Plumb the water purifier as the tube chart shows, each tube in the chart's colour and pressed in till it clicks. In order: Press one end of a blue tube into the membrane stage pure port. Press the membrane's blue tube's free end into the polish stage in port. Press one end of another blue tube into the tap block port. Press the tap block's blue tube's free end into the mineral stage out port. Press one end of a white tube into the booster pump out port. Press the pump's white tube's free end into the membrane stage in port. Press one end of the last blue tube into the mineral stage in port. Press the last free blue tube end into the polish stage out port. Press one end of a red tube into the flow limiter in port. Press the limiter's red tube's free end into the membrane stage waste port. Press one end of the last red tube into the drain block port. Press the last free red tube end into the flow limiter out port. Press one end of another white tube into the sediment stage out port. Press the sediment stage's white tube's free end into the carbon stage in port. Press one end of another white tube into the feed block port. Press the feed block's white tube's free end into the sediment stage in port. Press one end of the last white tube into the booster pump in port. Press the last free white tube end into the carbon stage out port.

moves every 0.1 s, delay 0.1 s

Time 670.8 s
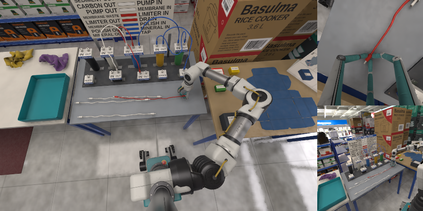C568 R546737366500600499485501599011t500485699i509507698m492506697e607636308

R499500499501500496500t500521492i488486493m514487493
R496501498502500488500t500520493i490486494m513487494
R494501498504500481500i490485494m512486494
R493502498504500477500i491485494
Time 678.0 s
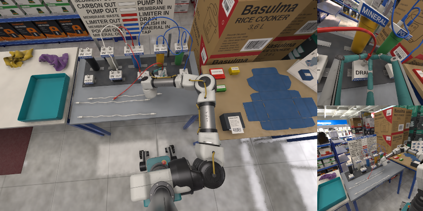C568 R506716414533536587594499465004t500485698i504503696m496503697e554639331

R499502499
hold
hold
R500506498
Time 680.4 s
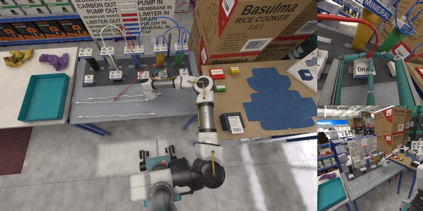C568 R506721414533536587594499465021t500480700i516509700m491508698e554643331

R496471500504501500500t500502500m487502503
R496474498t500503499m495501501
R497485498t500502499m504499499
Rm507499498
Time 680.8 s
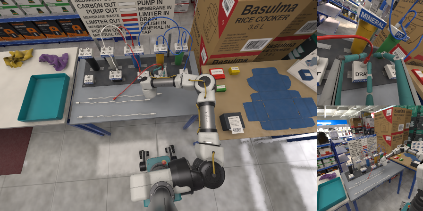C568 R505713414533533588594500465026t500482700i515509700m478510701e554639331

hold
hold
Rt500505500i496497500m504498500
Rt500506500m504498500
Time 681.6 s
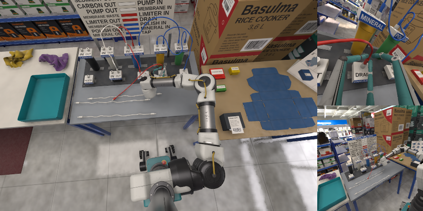C568 R505713413533533588593500464011t500489700i509505700m488508700e554639331

Rt500508498i494497499
Rt500503498i494496499
Rt500504499i497498499m501498500
Rt500516494i483490492m516489493
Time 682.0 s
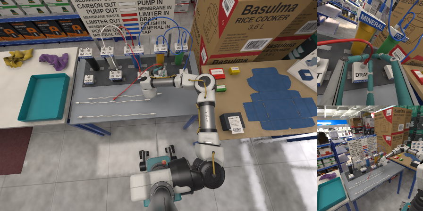C568 R505712414533533588593500465010t500490701i508505701m487509700e554639331

Rt500529487i468481482m531481484
Rt500526488i471482484m527482486
Rt500529486i467480481m525483486
Rt500533484i463478478m528480483
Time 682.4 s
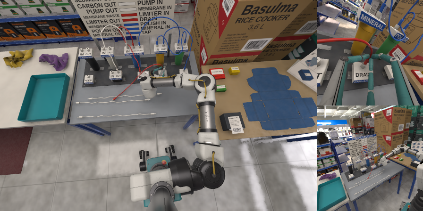C568 R505713414533533588594501465002t500492700i506504699m497506697e554639331

Rt500536482i459476474m530478480
Rt500540479i455473470m531477478
R500500499t500541479i453473469m530477478
Ri453473468
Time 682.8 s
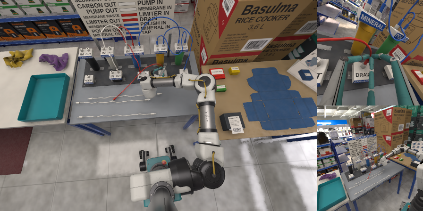C568 R505713414533533588594501465001t500492699i507504699m503504694e554639331

Rt500540479
R500500498
R500502498
R500504498
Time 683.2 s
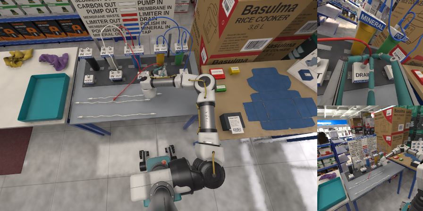C568 R505713414533533588594501465001t500492699i507504699m503504694e554639331

R500506499
R500509499
R500511499
R501514498
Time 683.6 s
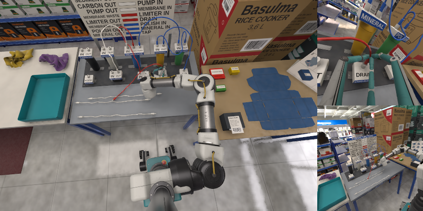C568 R505714414533532589593501464001t500492699i507504699m503504694e553640331

R501516498
hold
hold
hold
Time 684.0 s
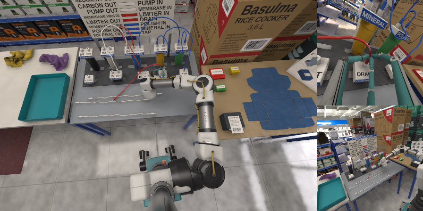C568 R505715415533531589593501465001t500492699i507504699m503504694e553641332

hold
R502506498
R502502498
R502498498
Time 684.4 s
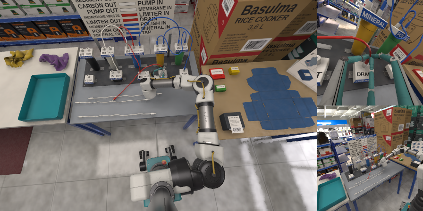C568 R505715415533532589594501465001t500492699i507504699m503504694e553641332

R502495498
hold
R502497498
hold
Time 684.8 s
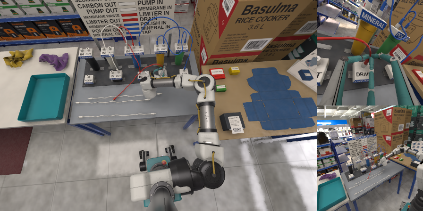C568 R505714414533533588594501465001t500492699i507504699m503504694e554640331

hold
hold
R500498499500500500500
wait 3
R500499498t500538481i455475471m529478480
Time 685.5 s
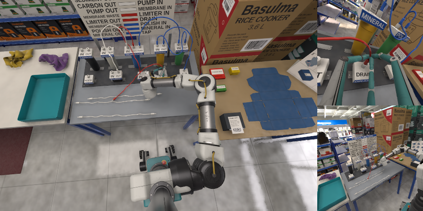C568 R505714414533533588594501465001t500492699i507504699m503504694e554639331

Rt500521489i472485484m513487491
Rt500498498i498499497m490500502
Rt500486500i512507500m479507505
Rt500486501i514509501m476509506
Rt500488501i513508501m479509505
Rt500497500i504503500m493503501
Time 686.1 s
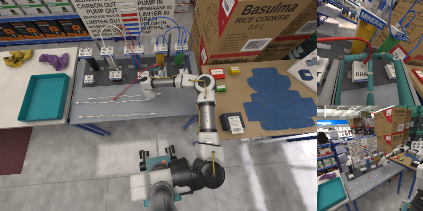C568 R505714414533533588594501465025t500480699i516509699m485509699e554639331

Rt500501500m501500500
R497496494
R493492482500500499500i499499500
R488485467499500501500m501499500
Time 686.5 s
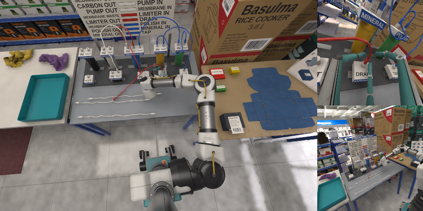C568 R505714413533533588594501465034t500477700i520512699m479512700e554639331

R484475454495501504500m501499500
R481467448491502508500
R480462448486503511500
R476463451483504513500
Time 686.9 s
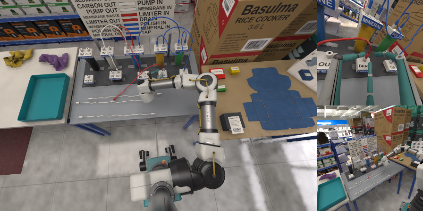C568 R500707401532538587593503464032t500477700i520511699m480511700e555634330

R471468455481505514500
R463477457480506515500
R454486460480506515500
R448493462480506514500
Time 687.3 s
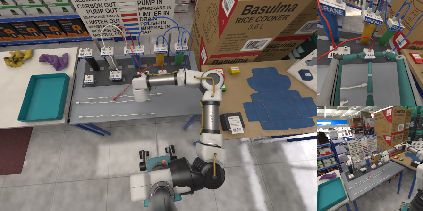C568 R491698385528559575590510458032t500477700i520511699m481511700e556629329

R444498463480506514500
R443501464480507513500
R443502464480507513500
R443502465480508513500
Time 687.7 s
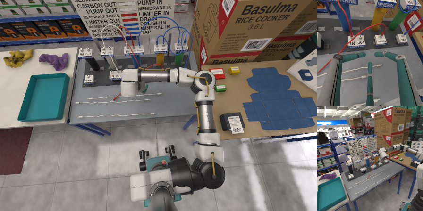C568 R473698371522579558585513449032t500477700i520511699m481511700e546631330

R442502465480508513500
R442503465480508512500
R442503465480508511500
R443504465479508511500
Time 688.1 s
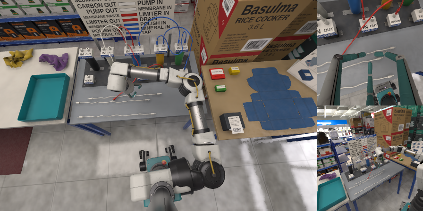C568 R454700359514592536578512439032t500477700i520511699m481511700e533637330

R443503465479508511500
R446504467480508510500
R453503471483507508500
R464503477487506506500
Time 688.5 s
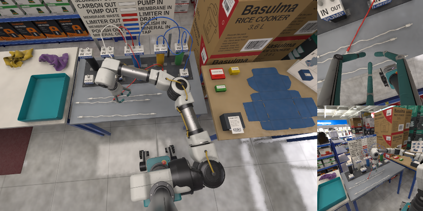C568 R435702346505599512571505429032t500477700i520511699m481511700e519642327

R479501486
hold
hold
hold
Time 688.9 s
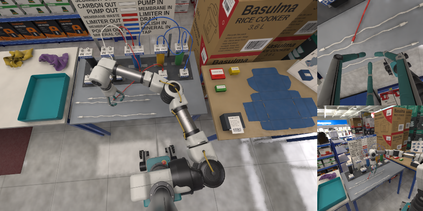C568 R426703340500600500567500425032t500477700i520511699m481511700e513645325

R499499499500500500500
B504506500
B513517500
B523530500
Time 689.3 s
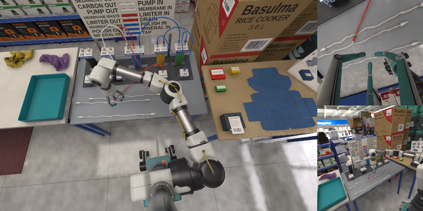C568 R424703340499600500566501425032t500477700i520511699m481511700e511645325

B529538500
B530538500
R498499498 B525531500
B515518500
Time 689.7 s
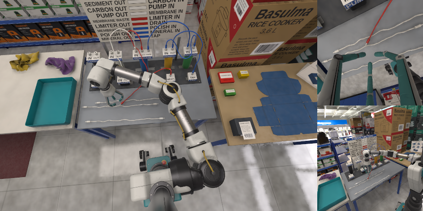C568 R424704339500600500567500425032t500477700i520511699m481511700e513645323

hold
hold
hold
hold
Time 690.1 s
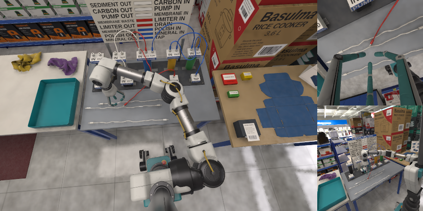C568 R427703340500600500566500425032t500477700i520511699m481511700e515645326

hold
hold
hold
hold
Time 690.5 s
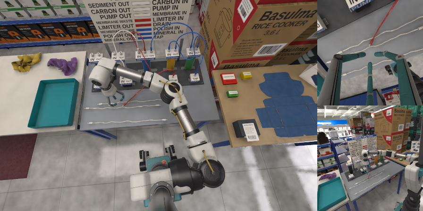C568 R426703340500600500566500425032t500477700i520511699m481511700e512645325

hold
hold
R500513499
R500528499
R500545498
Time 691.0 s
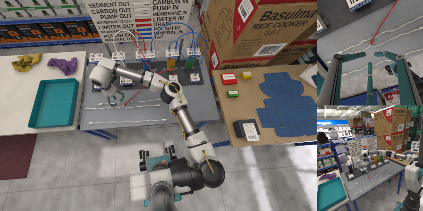C568 R426704340500600500566500425032t500477700i520511699m481511700e513646325

R500552498500501500500
R500547498
R500536499
R500520499
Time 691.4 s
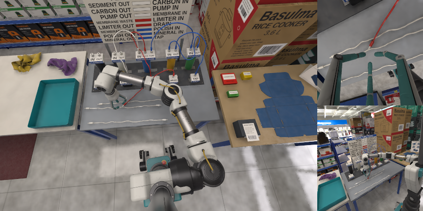C568 R426720340500600500566500425032t500477700i520511699m481511700e514654325

hold
hold
hold
hold
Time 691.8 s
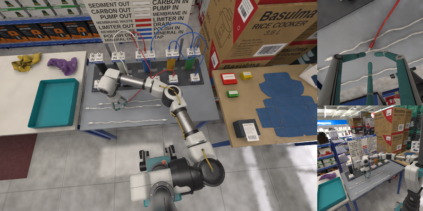C568 R426725340500600500566500425032t500477700i520511699m481511700e514657325

R508510510500501500500
R515520519
R517529521500502500500
R512530514
R505521505
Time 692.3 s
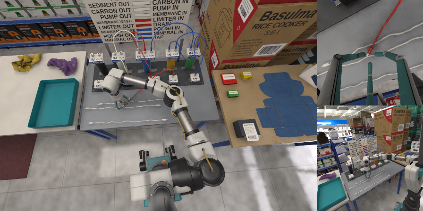C568 R429730344500600500565500424032t500477700i520511699m481511700e517659326

R501511501
hold
hold
hold
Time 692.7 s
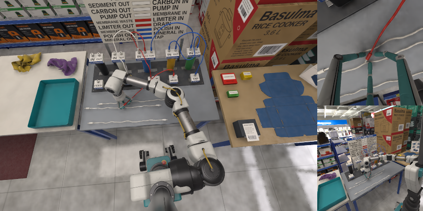C568 R431736346500600500564500424032t500477700i520511699m481511700e518662326

hold
hold
hold
hold
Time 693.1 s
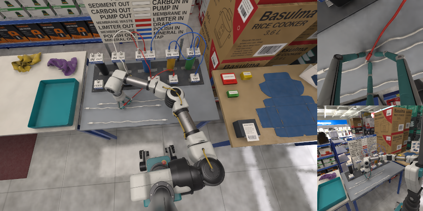C568 R431736346500600500564500424032t500477700i520511699m481511700e518662326

hold
hold
hold
hold
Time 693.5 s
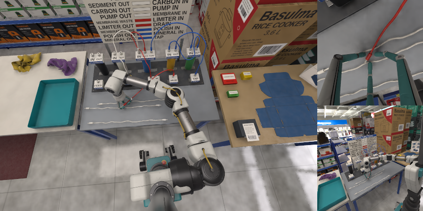C568 R431736346500600500564500424032t500477700i520511699m481511700e518662326

hold
hold
R500499497502500498500
R500500496504500496500
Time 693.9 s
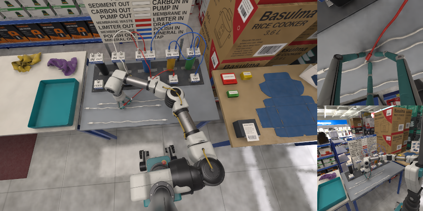C568 R431736346500600500564500424032t500477700i520511699m481511700e518662326

R500502496
R500504497
R501505498
Rm499502501
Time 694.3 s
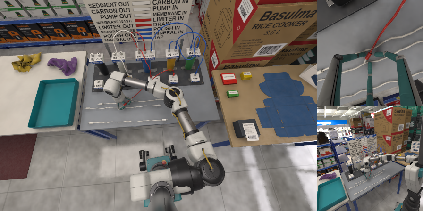C568 R431736346503600503565501424031t500477700i520511699m481510699e516661326

hold
Rm498504502
hold
Rm497505502
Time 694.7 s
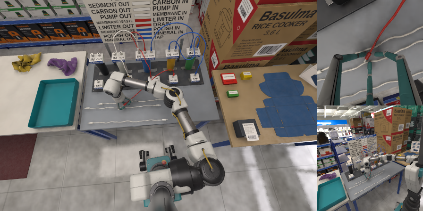C568 R431736345503600503565501424030t500477700i520511699m482509698e516662326

R500499500
R500490500m496506503
R497480496
R490473488500500499500
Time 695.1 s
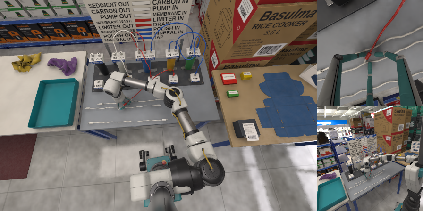C568 R431736345503600503564500424032t500477700i520511699m481511699e516661326

R485473483m501498499
R484479483m502497499
R488486488501500499500m502497499
hold
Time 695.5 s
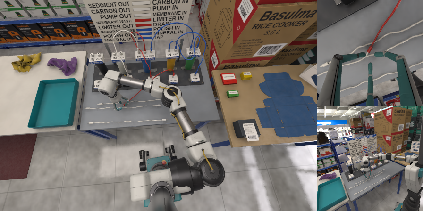C568 R427728341504600503565500424033t500477700i520511699m479513700e513657325

hold
R499498498
hold
hold
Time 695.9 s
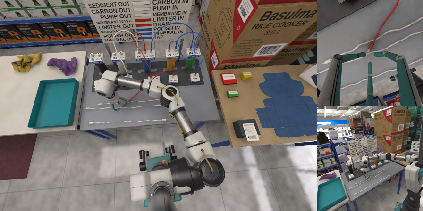C568 R426726340504600504565500424032t500477700i520511699m480511700e511656324

hold
R508508510498500502500
R515517519496501504500
R517526521496501504500
R511527513
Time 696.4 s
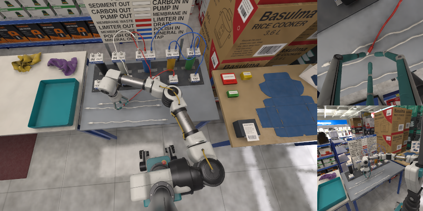C568 R429729344502600501564500423032t500477700i520511699m480511700e514657325

R504519505499500501500
R501510500
hold
hold
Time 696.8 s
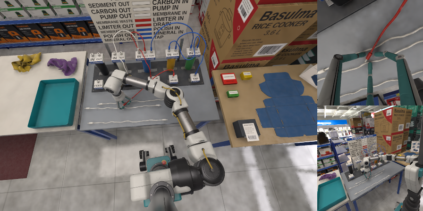C568 R430736346500600499564499423032t500477700i520511699m480511700e517662326

hold
R499499500t500503500i498499501m503498500
R499498501t500505500i496498501m505497500
Rt500505500i496498500m505497500
Rt500505500i495497500m505497500
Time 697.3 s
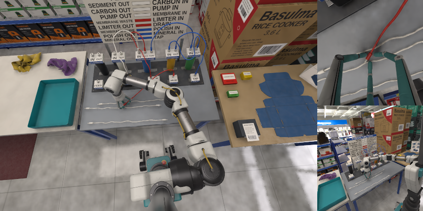C568 R430736346500600500564499423025t500481700i517510700m484509700e517662326

Rt500505499i493496498m507496498
R500499498t500515495i481489493m519489492
R502499496500496500500t500503499i496498499m504498499
R505499493500492500500t500498501i503502501m494503502
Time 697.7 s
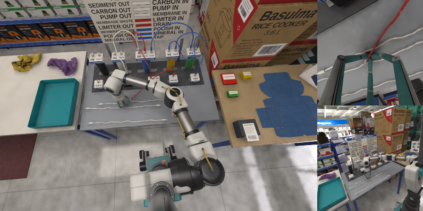C568 R430735346500600500564499423002t500490697i506504697m496504696e517662326

R507500490500489500500t500495503i507503503
R509501489500488500500t500496502
R509501488500488500500m499500500
R508502489500489499500
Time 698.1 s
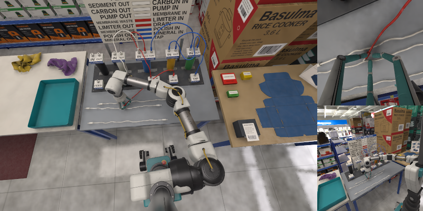C568 R432735344500600500573500431017t500484700i512507700m488507699e520662327

R504502494500494499500
R499502499499501499500t500502500
R496502504499506499500t500503500
R494502505499508499500
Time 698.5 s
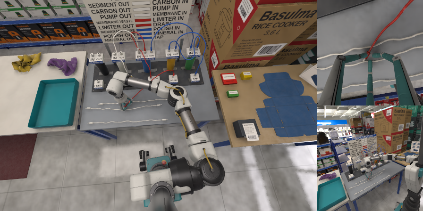C568 R433735343500600500576500435016t500485700i513507700m488507699e522662327

R495502504500507499500t500501500
R497501502
hold
hold
